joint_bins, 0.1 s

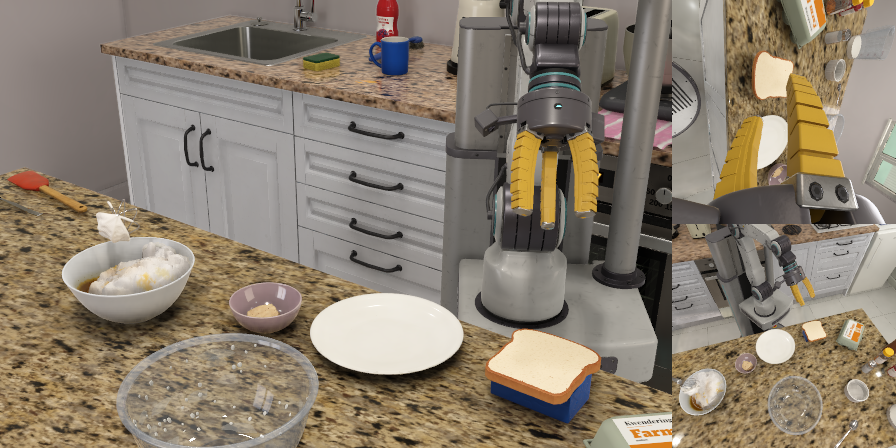R joints 1 -24 120 45 -90, 372 -4 196, 63 -1 -78, 78 -1 63, 58. Torso joints 370. Camera 1307 -122 601, -90 -14 -41, -14 99 -2

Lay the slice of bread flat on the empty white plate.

128 128 129 127 128 146 121
